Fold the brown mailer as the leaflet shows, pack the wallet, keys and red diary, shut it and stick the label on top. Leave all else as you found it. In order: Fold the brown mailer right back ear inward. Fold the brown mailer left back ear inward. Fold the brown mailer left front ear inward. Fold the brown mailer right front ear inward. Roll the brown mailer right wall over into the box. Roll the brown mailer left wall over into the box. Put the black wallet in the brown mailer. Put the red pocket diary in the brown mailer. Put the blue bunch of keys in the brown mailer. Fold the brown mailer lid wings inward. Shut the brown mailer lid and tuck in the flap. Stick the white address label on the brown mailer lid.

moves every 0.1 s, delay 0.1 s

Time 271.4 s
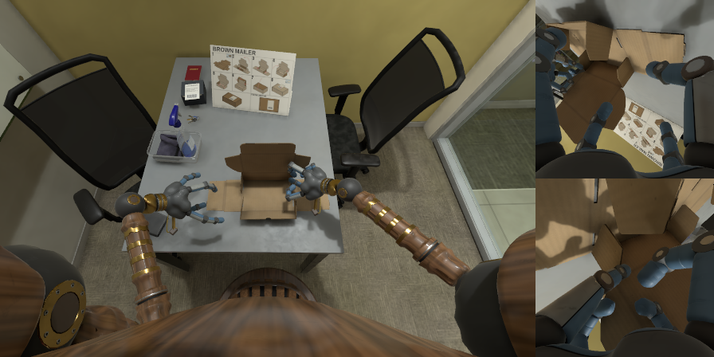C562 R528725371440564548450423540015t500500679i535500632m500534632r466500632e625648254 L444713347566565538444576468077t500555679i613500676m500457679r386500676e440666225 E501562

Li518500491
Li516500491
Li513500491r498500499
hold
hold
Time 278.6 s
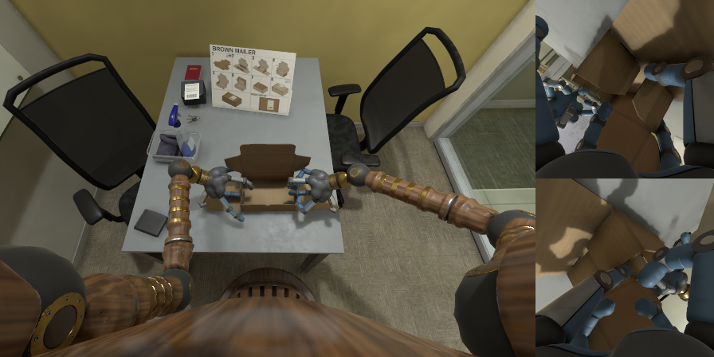C562 R528725356424564506436423506013t500501678i535500632m500534632r466500632e640627283 L476731361576565500435576500074t500551678i624500671m500457679r412498683e439668260 E501562

Lt500511503i482500507
Lt500514503i481500506
Rt500494504 Lt500517502i481500505
Lt500519502i484500504
Rt500494503
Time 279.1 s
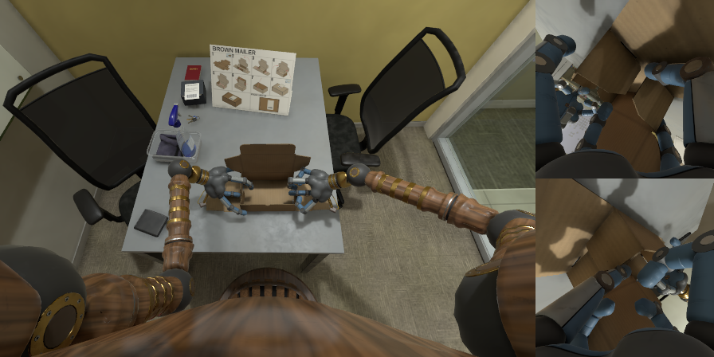C562 R528726356424564506436423506015t500500679i535500632m500534632r466500632e640627284 L476731361576565500435576500075t500552679i596500681m500457679r412500683e439668260 E501562

Rt500494503
hold
Rt500493503
Rt500495502 Lt500502500i495500499r500500498
Rt500493503 Lr503500498
Rt500494503 Li495500499r503500499
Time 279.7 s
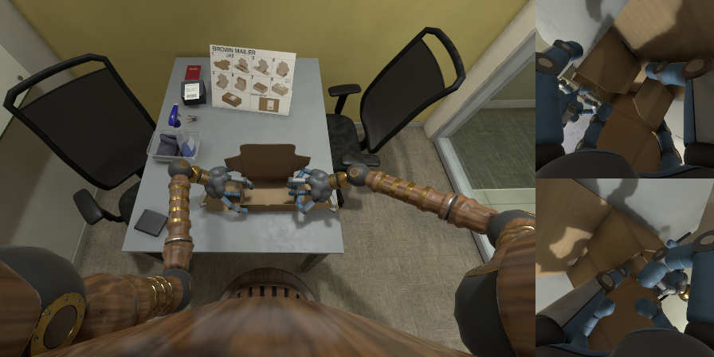C562 R528725356424564506436423506015t500500679i535500632m500534632r466500632e639627284 L476731361577564500436577500076t500553678i588500682m500457679r412500682e439668260 E501562

Lt500506502i494500499
Lt500508503i494500499r504500500
Lt500511504i493501499
Rt500494502 Lt500514504i492501499r503500499
hold
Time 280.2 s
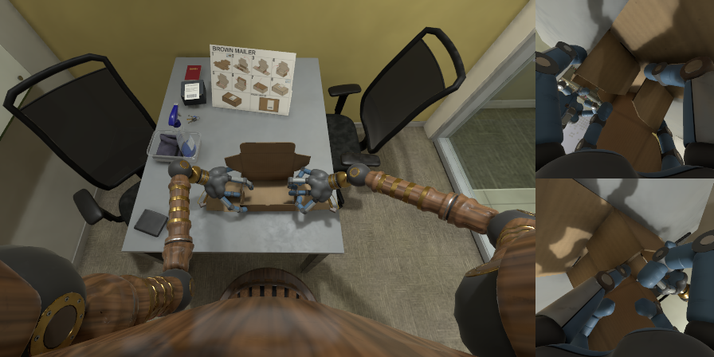C562 R528725356424564506436423506015t500500679i535500632m500534632r466500632e640626284 L476731361576565500435576500074t500551678i582500681m500457679r411500681e439668260 E501562

hold
Rt500495503 Lt500505500
Rt500496503 Lt500506499r503499499
Rt500495503 Lt500508499
Rt500493504 Lt500510500r504500499
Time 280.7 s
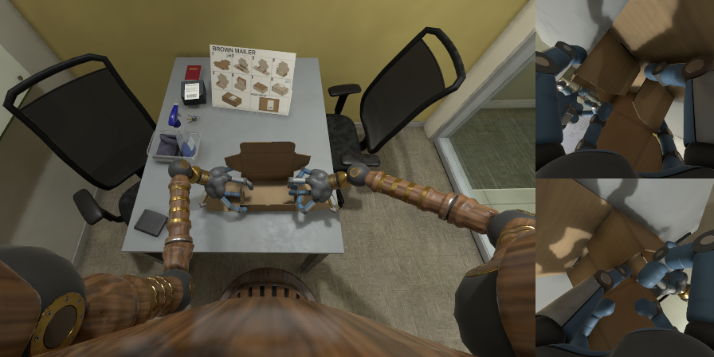C562 R528725356424564506436423506014t500501678i535500632m500534632r466500632e640626284 L477731361576565500435576500074t500551677i582500680m500457679r410499679e439668260 E501562

R499499498 Lt500512503
R499486496 Lt500514505
R501472493
R513472495496504499500t500502499e519475502 Lt500504503
R527481499490508498500t500505497 Lt500505503r504500499
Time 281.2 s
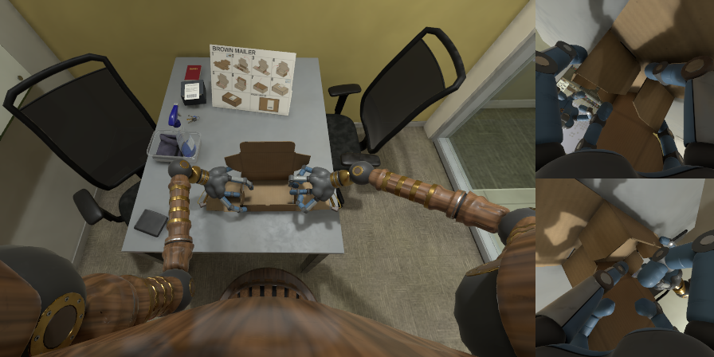C562 R528718354424565507436424507020t500494682i535500632m500534632r466500632e643623283 L476731361576565500435576500075t500552678i582501680m500457679r410500678e439668260 E501562

R536488502487510498500 Lt500507503
R538491503486510498500 Lt500510503
R538493503486511497500t500501500e513479500 Lt500514502r503500499
R538493503486511497500e512478502 Lt500517501
R538493504486511497500e511479501
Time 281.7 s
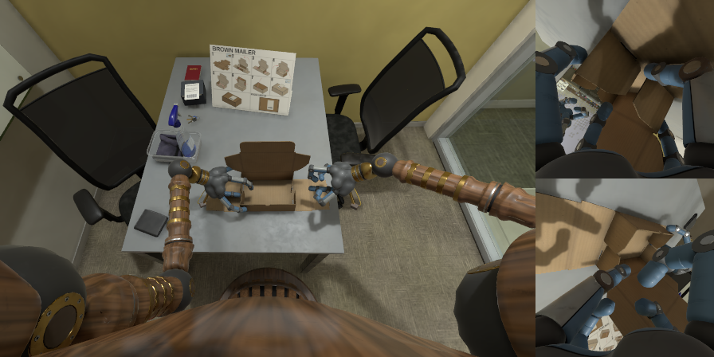C562 R549713355428570505437432538015t500500679i535500632m500534632r466500632e652610282 L476731361576565500435576500074t500551679i582501680m500457679r410500676e439668260 E501562

R538493504486511497500e509482500
R539495504486511497500e508483500
R539498504487510497500e506486501
R538510505489508498500e501498501
R536525505492506498500e494512502
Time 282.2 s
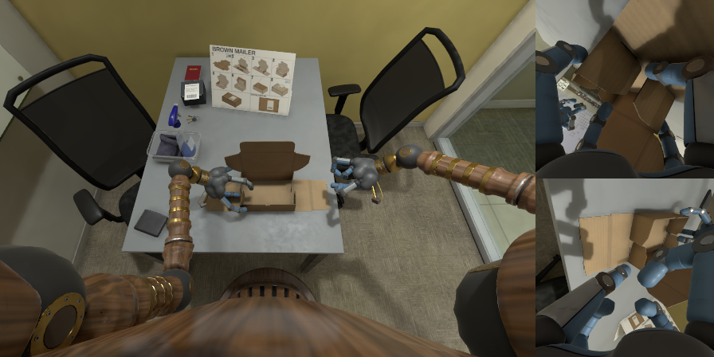C562 R571711358432574501445448565015t500500679i535500632m500534632r466500632e658600281 L476731361577564500436577500075t500552678i581501680m500457679r409501676e439668260 E501562

R531537505496503499500e487524502
R525541506e483529504
R513528503
R503510500
hold
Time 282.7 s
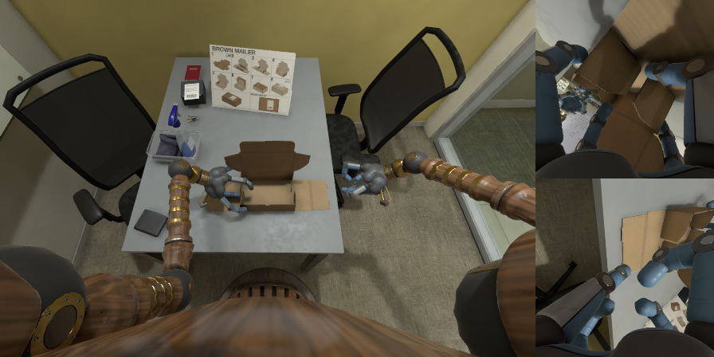C562 R584728360432573499448452571015t500500679i535500632m500534632r466500632e652610281 L476731361577564500436577500075t500552678i582501680m500457679r409501676e439668260 E501562

hold
Rt500499500
Rt500486505i503500511m500503511r497500511
Rt500452512i521500535m500521535r479500535
Rt500424508i552500545m500552545r448500545
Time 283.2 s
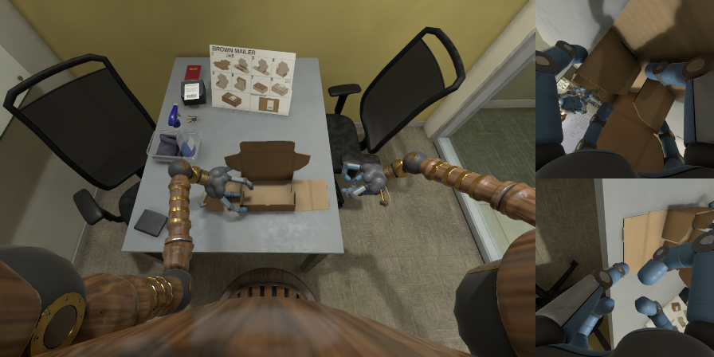C562 R584728360433574500447453570026t500491683i536500640m500536640r464500640e652610282 L476731361577564500436577500075t500552678i581501680m500457679r409501676e439668260 E501562

Rt500417496i565500532m500565532r435500532
Rt500438488i547500512
Ri527500500m500527500r473500500
Ri511500498m500511498r489500498
Rm500505499
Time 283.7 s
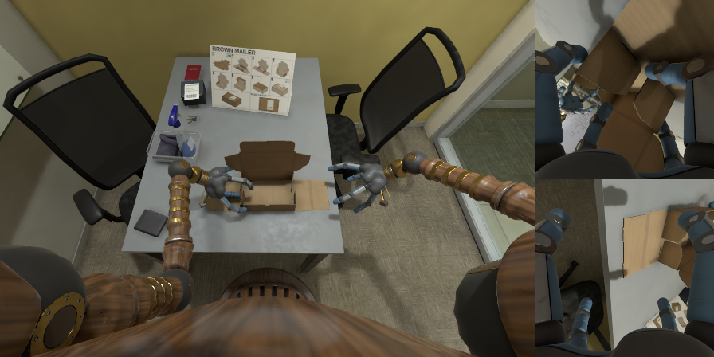C562 R584728360433574500447453570196t500392680i607500680m500607680r393500680e652610282 L476731361577564500436577500075t500552678i581501680m500457679r409501676e439668260 E501562

hold
Rt500510502i493500502m500493502r508500502
Rt500530507i481500505m500481505r519500505
Rt500530507i481500505m500481505r519500505
Rt500530505i481500504m500481504r519500504
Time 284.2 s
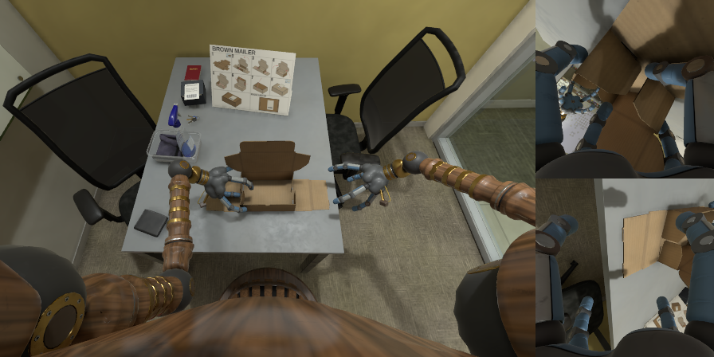C562 R584728360433574500447453570167t500411684i598500682m500598682r403500682e652610282 L476731361577564500436577500075t500552678i581501680m500457679r409501676e439668260 E501562

Rt500530501i481500502m500481502r519500502
Rt500530499i481500502m500481502r518500502
Rt500528497i483500501m500483501r516500501
Rt500522497i485500501m500485501r514500501
Rt500520497i486500501m500486501r513500501
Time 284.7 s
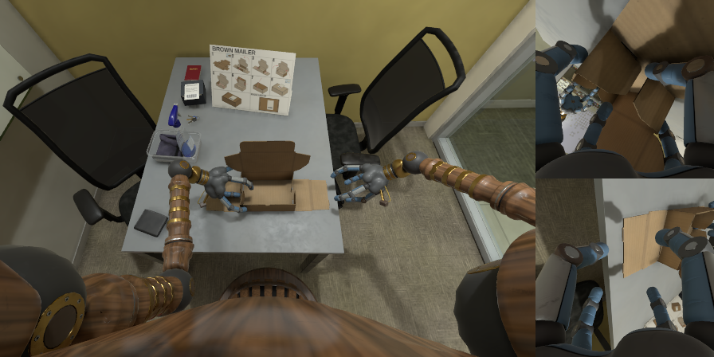C562 R584728360433574500447453570093t500458685i570500686m500570686r430500686e652610282 L476731361577564500436577500075t500552678i581501680m500457679r409501676e439668260 E501562

Rt500520496i487500501m500487501r513500501
Rt500518495i487500500m500487500r513500500
Ri486500499m500486499r513500499
Ri486500499m500486499r514500499
Ri484500496m500484496r516500496
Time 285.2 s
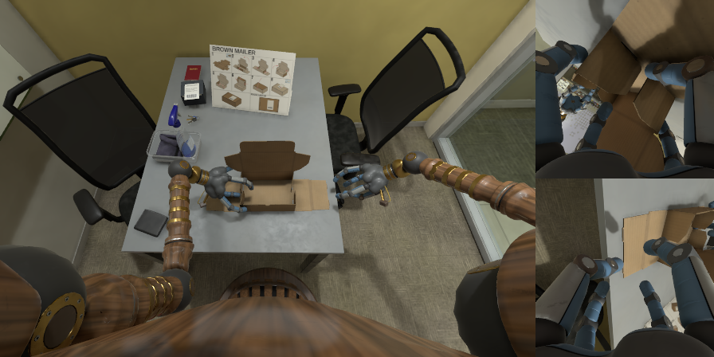C562 R584728360433574500447453570046t500484679i549500686m500549686r450500686e652610282 L476731361577564500436577500075t500552678i581501680m500457679r409501676e439668260 E501562

Ri487500498m500487498r512500499
Ri488500498m500488498r511500499
Rt500502499i490500499m500490499r510500499
Ri488500498m500488498r512500498
Rt500500501i488500497m500488497r513500497
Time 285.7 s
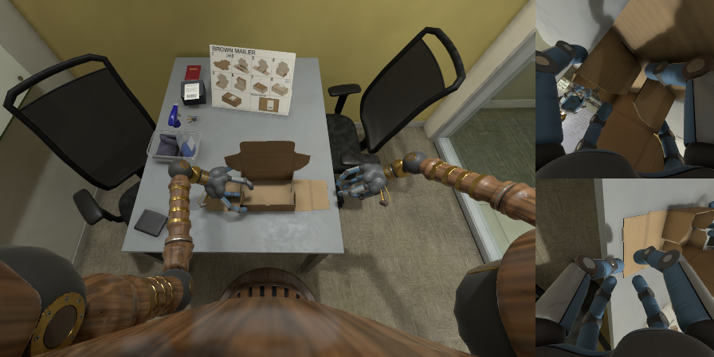C562 R584728360433574500447453570025t500486678i530500683m500530683r468500684e652610282 L476731361577564500436577500075t500552678i581501680m500457679r409501676e439668260 E501562

Rt500499501i487500496m500487496r513500496
Rr511500497
Ri494500498r507500498
hold
hold
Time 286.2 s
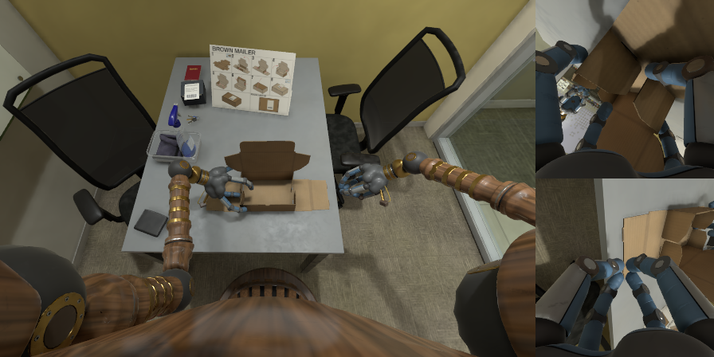C562 R584728360433574500447453570011t500485679i515500679m500516679r485500679e652610282 L476731361577564500436577500075t500552678i581501680m500457679r409501676e439668260 E501562

R499499499 L497502499500500498500
R499499498500501499500 L496502499500500496500
L495502499500500496500
L495503499501500496500
L496503499501499495500
L496502499500499495500
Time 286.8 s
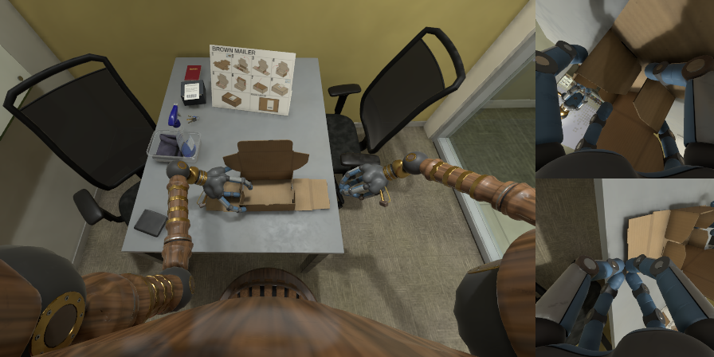C562 R584728360434575500447453571011t500485679i515500679m500516679r485500679e652609281 L476731361580561499439580501075t500552677i581501680m500457679r409501676e438668261 E501562

L496503499500500495500
L496503499500500495500
Lt500504502
Lt500506503r503499499
Lt500508504r503500499
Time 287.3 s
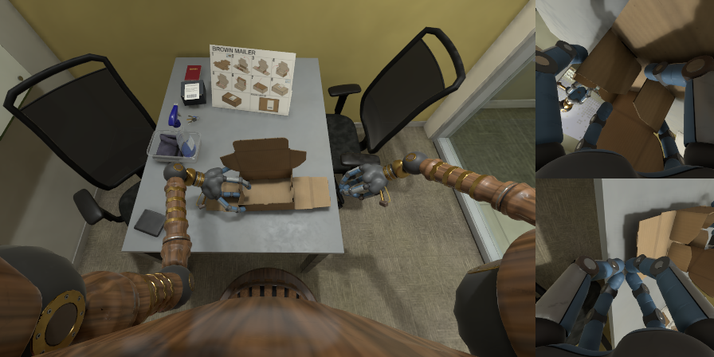C562 R584728360434575500447453571011t500485679i515500679m500516679r485500679e652609281 L475731361583555500445583500074t500551677i582501680m500457679r409500676e438667262 E501562

Lt500512504i493501500
Lt500517504
R499500499 Lt500521503r504500499
R495507499500500502500
R490516499500500503500
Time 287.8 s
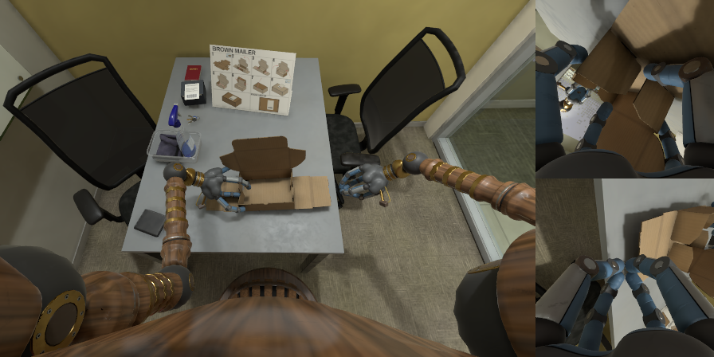C562 R584728360434575500447453571011t500485679i515500679m500516679r485500679e653610281 L475731361583556500444583500074t500551679i582501680m500457679r408500674e438667262 E501562

R487522499500500503500
R487522499500500503500
R491514499e488513504
Re496503503
R500500500
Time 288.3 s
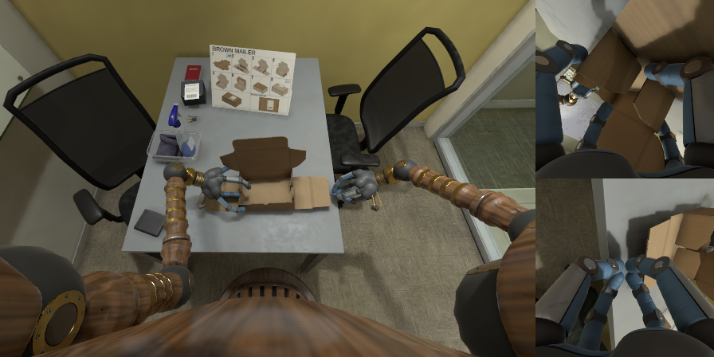C562 R578738360429571500450450571011t500485679i515500679m500516679r485500679e645620282 L475731361583556500444583500074t500551679i582502680m500457679r408500674e438667262 E501562

hold
R499499499t500499500i502500500m500501500r499500500
R491499499t500493500i507500500m500506500r493500500
R482498500t500488500i512500500m500512500r488500500
R477491500t500484500i516500500m500516500r483500500e501496505
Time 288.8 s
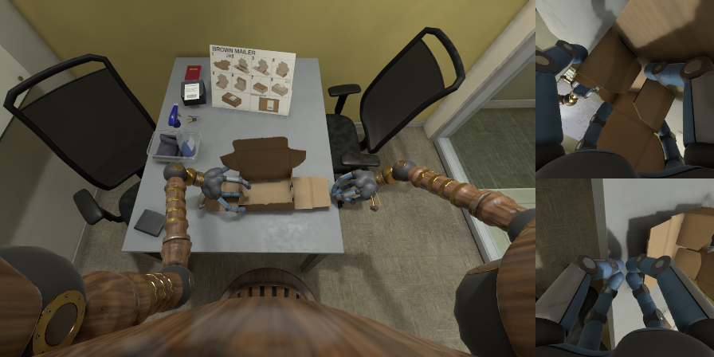C562 R577738360430571500450450571014t500483679i517500679m500517679r484500679e645620282 L475731361583556500444583500074t500551679i582502680m500457679r408500674e438667263 E501562

R477482499500501501500t500484500i519500501m500517500r482500500e505490505
R472475496500500503500t500489500i524501504m501520502e506490502 Lt500504500
R469472494500500504500i522500504m502518502r493500500e506492499 Lt500504499r504500499
R466473495500500505500i517501503m501514502e504495500 L501504497500500499500
R463477496500500505500i511501502m500510502 L502503497500500501500t500508501
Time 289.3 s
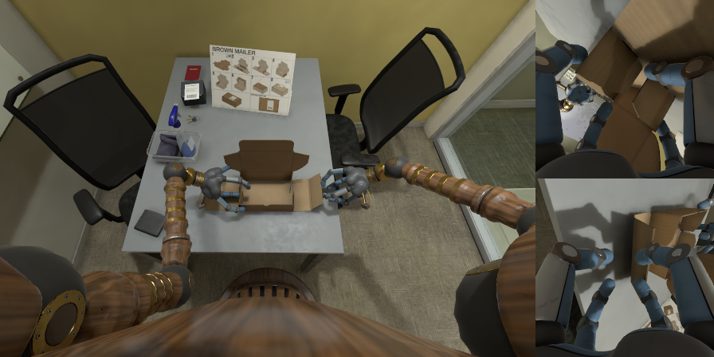C562 R565728359427569500452449571055t500463679i538500678m500537678r463500679e648616283 L474731361583556500444583500074t500551677i582501680m500457679r408499673e438667263 E501562

R461484497500500504500i506501501m500505501 L502502498500500502500t500510503r504501499
R460489497i502500501m500502501e493503511 L502502498500500503500t500513504
R459495498i499500500m500499500e490503516 L502502498500499503500
R461501499500500501500i497500500m500497500e487505517 L503503498499499503500
R468509499500500503500i495500500m500496500 L503504498499500503500t500503501r504499500
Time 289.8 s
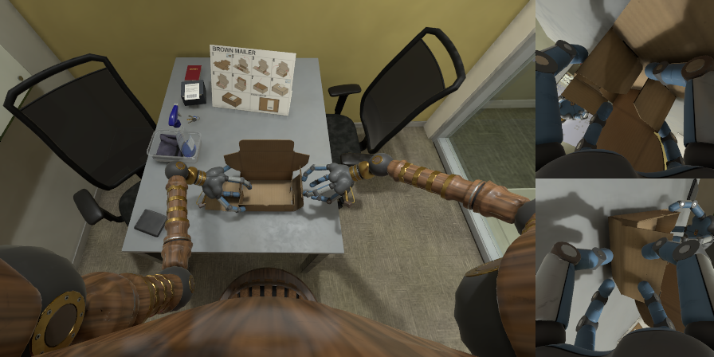C562 R544720358424565500454446571063t500462679i546500680m500545679r462500679e646615287 L475731361580560500440580501076t500553678i581502679m500457679r407501671e439668261 E501562

R477516499500500504500i494500500m500495500 L503503498500500503500t500504501r503499499
R487519499500500506500i494500499m500496500 L502503498500499502500t500505502r503500499
R494519499501500508500m499496500 Lt500507502
R495515498500500500500i496499499m498495500 L501502498500500500500t500510502r503500499
R494508499500500489500m497493499e504479527 L501502498t500512502
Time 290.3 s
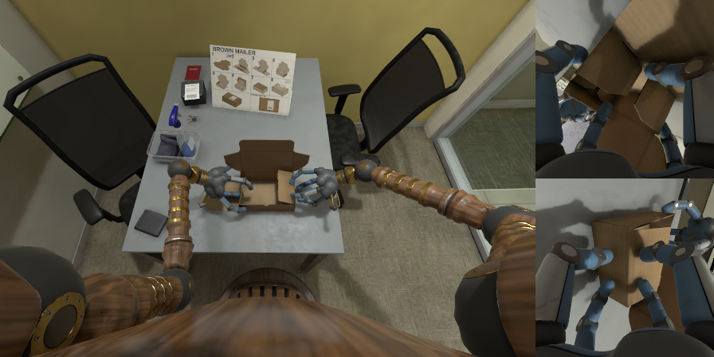C562 R533727358417556500460442571061t500462679i541502680m502543680r462500679e637629285 L476732361576564500436576500075t500552678i581502679m500457679r407500670e439668260 E501562

R493503499500500482500i495496499m497492498
R493503499500500479500m496492498 Lt500503501
R493502499501500480500i495495499e491446565 Lt500505501
R494501499501500482500i495496499m495493498e481450562 Lt500507501
R495502499500500483500i496496499e472454559 Lt500510502
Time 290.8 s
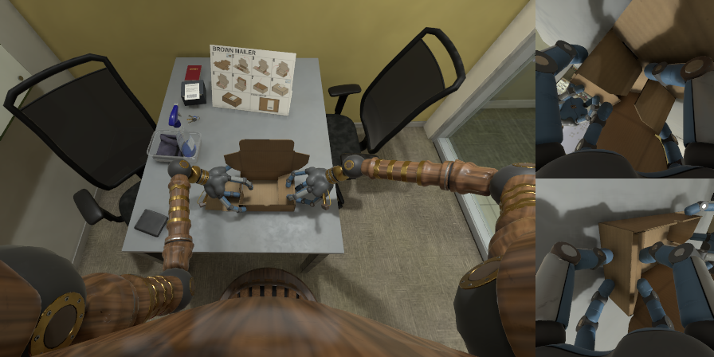C562 R531730358436576500446455571056t500462679i539501679m502538679r462500679e638609307 L476732361576565499435576500074t500551678i581501679m500457679r407500669e439668260 E501562

R496503499500499483500e469466548 Lt500512502r503500499
R496504499500499484500e474484530 Lt500514503
R497506499500500483500i499498500m498498500e480503514
R497507500500500481500m498499500e481516506
R497508500501500479500i500499501m499500500e475515511
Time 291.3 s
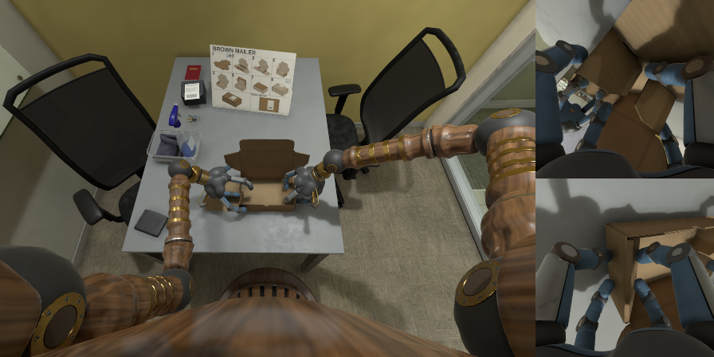C562 R529732357460592499435472571053t500462679i536499678m499534678r462500679e626596327 L476731361576565499435576500075t500552678i581502679m500457679r407501668e440668260 E501562

R497507500501500479500i500500501m499501500e466506520
R496507501501501480500m499502501e459501525 Lt500503501
R495507501501500481500m500502501 Lt500504501
R497505500501500486500i500501500 Lt500506501
Rm500501500 Lt500509502
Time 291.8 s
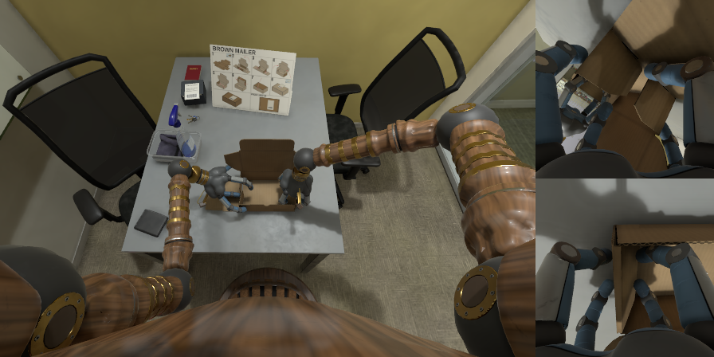C562 R528736358495600500430497571054t500462679i537499679m499536679r462500679e609600336 L476731361576565499435576500074t500551678i581501679m500457679r406500668e440668260 E501562

Rm501501500 Lt500512502r503501499
Ri500500499m501501500 Lt500515503r504501499
Ri500499499 Lt500517503i503500500r497500502
Ri500499499 Lt500518503i506498499r506499505
Lt500519503i508497499r506498505
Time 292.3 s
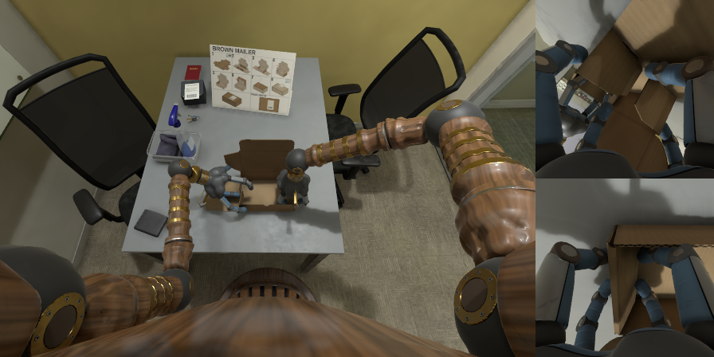C562 R528737358500600500430500571056t500462679i538501679m500538679r462500679e605600338 L476731361576565499435576500075t500552678i582502679m500457679r406501668e439668260 E501562

Lt500520503i504496499r506497505
Lt500520503i499496500r506496505
Li496500501r506496505
hold
Ri499498500
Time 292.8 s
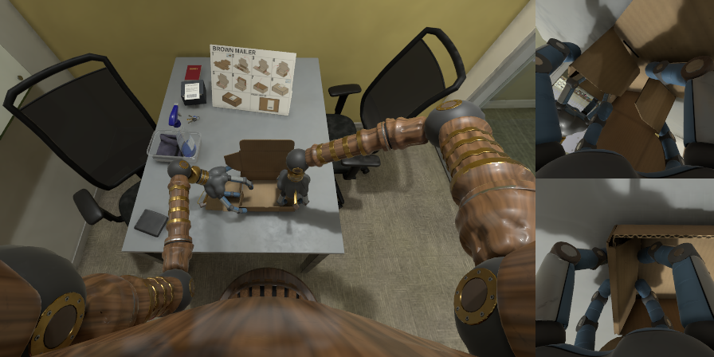C562 R528737358500600500430500571056t500462679i538501679m500538679r462500679e605600338 L477731361577564500436577499076t500553679i589498679m500457679r407499675e439668259 E501562

Rm500500499 Lt500501500i495502501r495502497
Li491504501r494504495
Lt500501499i487505500r494505495
Lt500504500i486506500r496504495
Rm500500501 Lt500508501i485506500r496501497
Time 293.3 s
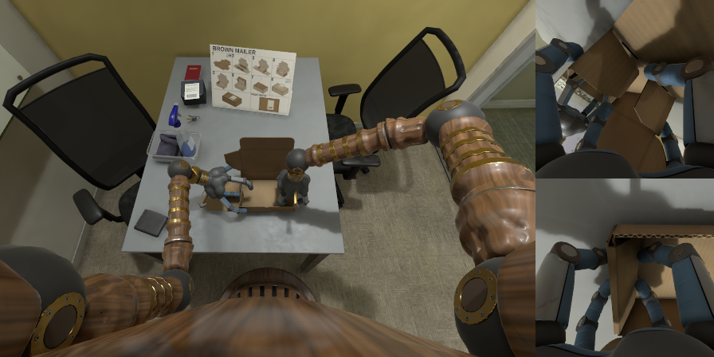C562 R528737358500600500430500571056t500462679i538500679m500538678r462500679e606600338 L477731361577564500436577500074t500551677i586500679m500457679r403502671e439668259 E501562

Lt500510503i486505501r497497500
Rt500505500i500499500m500496500r505500500
R501500499m500495500
Rt500505500i501500500m500499500r505500500 Lt500504502i506497500r508497505
R502501499t500505500r505500500e502506496 Lt500507502i509495499r507496505
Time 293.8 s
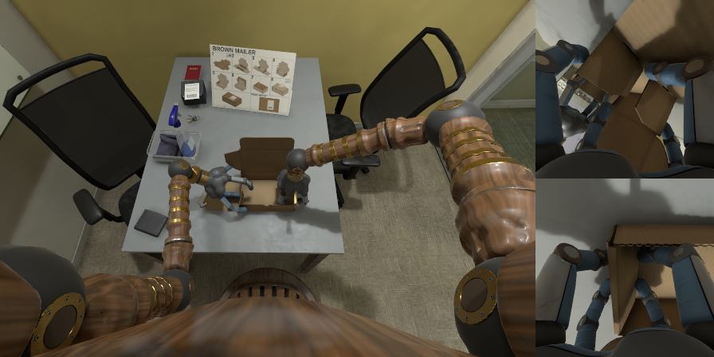C562 R528737358500600500430500571051t500466679i538500679m500537679r465500679e606600338 L477731361577564500436577500075t500552678i580503680m500457679r399502670e439668259 E501562

R502501499t500506500r505500500e504510493 Lt500509503i511494498r507495505
R502500499t500504498i494500498m499492497r506500497e505511492 Lt500513503i505495498r507496503
R501500499500500500500t500514492i476500490m499474488r522500488e504508494 Lt500516503i499499499r506499501
R501500499t500524485i462500479m499460477r535500477e501505497 Lt500519503i494503501r505501499
R501500499t500525484i465500479m499464477r537501475
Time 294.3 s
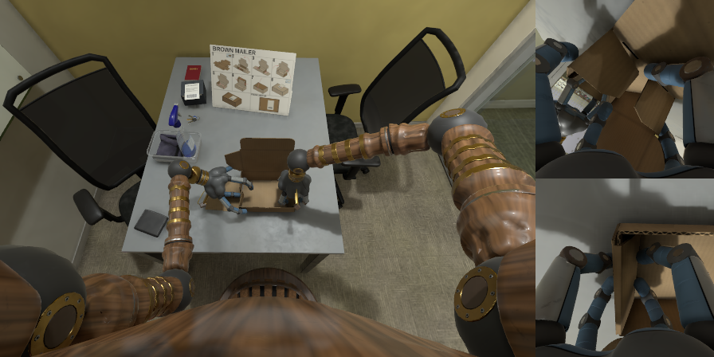C562 R529737358500600500430500571036t500474677i531500676m501529676r474499677e608604335 L476731361577564500436577499074t500551679i591496678m500457679r405498675e439668259 E501562

Rt500520488i478498487m498477486r529503480 Lt500503500i493503502r496502497
R499499499i485495492m497482489r524506484 Lt500504500i488504502r493502496
Rr522508485 Lt500505500i484505502r491502496
R500499499500500501500t500517489i486493492m496481488 Lt500508501i483506501r493501497
Ri486492491 Lt500511502i481506501r497499499
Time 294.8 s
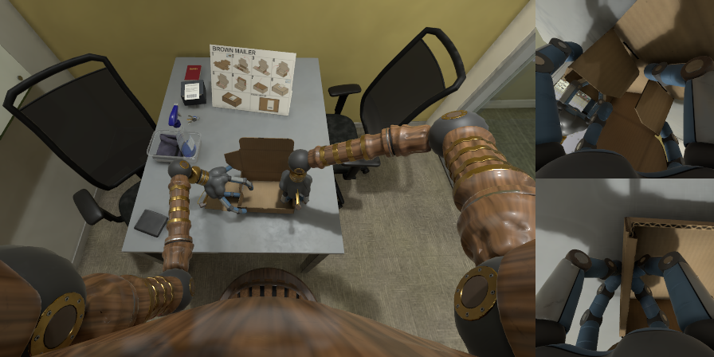C562 R530738358500600500430500571010t500485672i514503669m502514670r488495670e609604334 L476732361576564499436576500074t500551677i587500679m500457679r401501671e439668260 E501562

R500499499500500502500t500515489i488491492m495483489r520509485 Lt500513503i483505500r503497502
R501499499500500502500t500511493i495490497m494490494r514509491
R501499499500500502500t500509494i497490499m494492496r512510492
R502499500500500503500i497489499 Lt500503502i504498499r506499503
R502499500500500503500t500511493i494488497m494489494r514510491 Lt500505502i507496498r508499503
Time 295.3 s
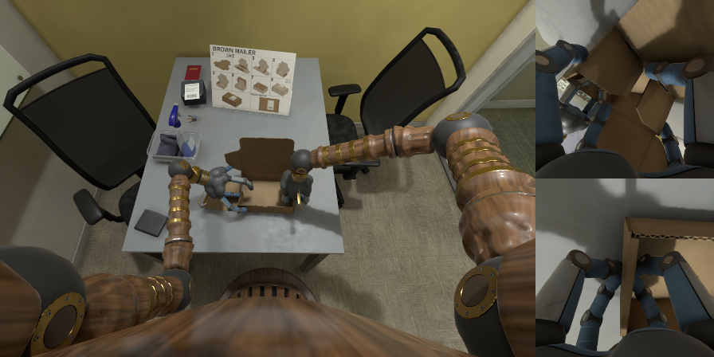C562 R530738358497600500430498571010t500485672i515503670m502515671r487496671e611604333 L477731361577564499436577499075t500552678i581502680m500457679r400500672e439668260 E501562

R502498500500500502500t500514491i490488494m493485491r518511488 Lt500506503i509496498r510500503
R501498499500500502500t500516489i486488491m493481488r522511484 Lt500510503i506497499
Rt500517487i484487489m493480486r523511482 Lt500514503i499500501r506501501
Rm492480486r523512482 Lt500517502i495502501r503501499
Ri485486490
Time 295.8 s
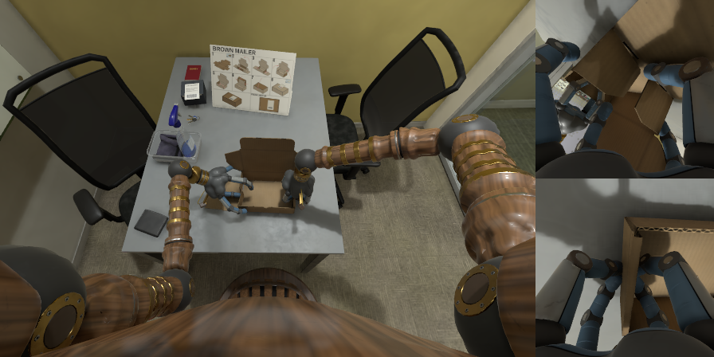C562 R531738358494600500430496571009t500486672i516503670m502514671r488496671e614604331 L477731361576564500436576500074t500551679i590498678m500457679r405500674e439668259 E501562

hold
Ri485485489m491480486r524513481
R499500499500500495500i485484489
R498500499500500489500
R497500499500499486500
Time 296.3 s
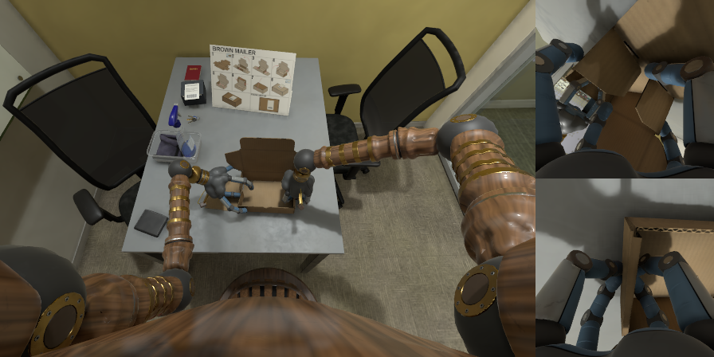C562 R530738358497600500430498571009t500486672i515503670m502514671r488496671e611604332 L477731361576564499436576500075t500552678i586500679m500457679r405501673e439668260 E501562

R497501499500499485500t500516488i488482491m490483488r522515482 Lt500504501i496502501r497498500
R497502499500500484500t500512492i495481497m489490494r516516489e458501516 Lt500505500i494503501r496497499
R497503499501500484500t500514491i494480496m489489493r518516487 Lt500507500i492503501r495497499
R496504499501500484500t500517487i490480493m488485490r522517482 Lt500510501i491503501r498499500
R497504499500500484500t500520484i486479491m488482487r527517477 Lt500512502i490503501r501501500
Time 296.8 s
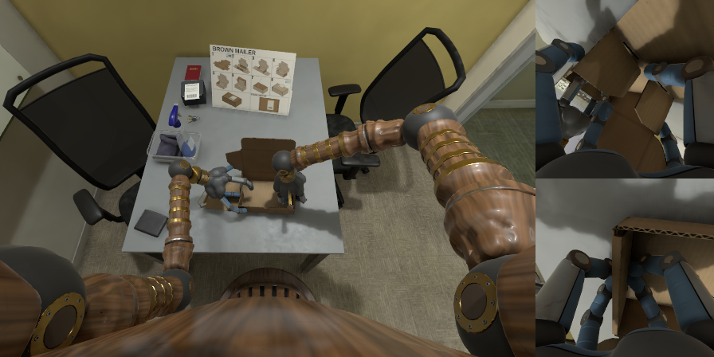C562 R530739358523597500432516571011t500484673i516503670m503514671r487495672e593605340 L477732361576564499436576500074t500551677i585501679m500457679r402498672e440668259 E501562

R498503499500500489500t500521484i487479492m487482488r527518476 Lt500514504i489503501
Ri487478493m487483489r528519476
Rt500521484m486483489r527520477 Lt500503502i500499500r502501501
Lt500504502i500498499r503501501
R500503499500500497500t500517488i489483495m491486492r523516481 Lt500505501i500497498r503502501
